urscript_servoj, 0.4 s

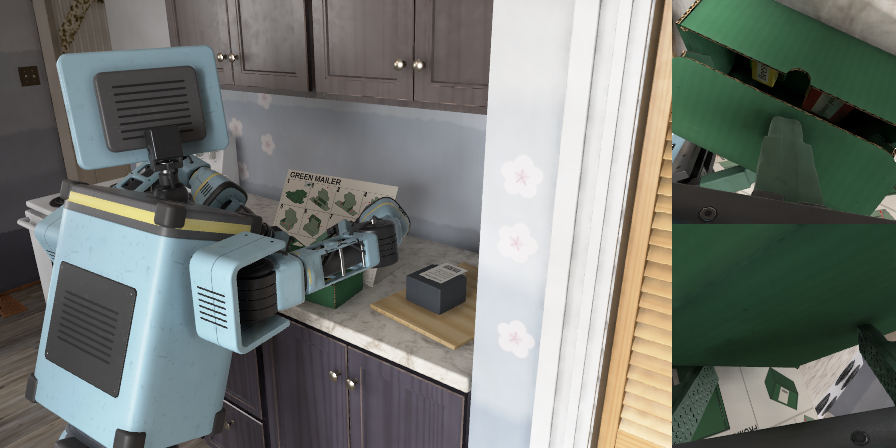R joints 111 16 -100 50 -32 72 -33, 598 -14 101, -24 75 -62, -72 29 63, 103. L joints 132 17 -111 126 -130 73 127, 469 3 126, 69 -18 -70, -1 97 -25, 0. Torso joints 445. Base. Camera -639 -954 765, 76 55 -35, 58 -81 -3
servoj([1.9340, 0.2790, -1.7442, 0.8786, -0.5542, 1.2544, -0.5839]) # right
rq_move(17) # right
servoj([2.3100, 0.3005, -1.9433, 2.1921, -2.2759, 1.2760, 2.2135]) # left
rq_move(255) # left
set_torso([0.445])
set_base([0.000, 0.000, 0.0000])

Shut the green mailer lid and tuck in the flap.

servoj([1.9353, 0.2787, -1.7432, 0.8769, -0.5536, 1.2555, -0.5845]) # right
rq_move(16) # right
servoj([2.2650, 0.3079, -1.9691, 2.1028, -2.3317, 1.2220, 2.1633]) # left
set_base([0.000, 0.000, -0.0001])
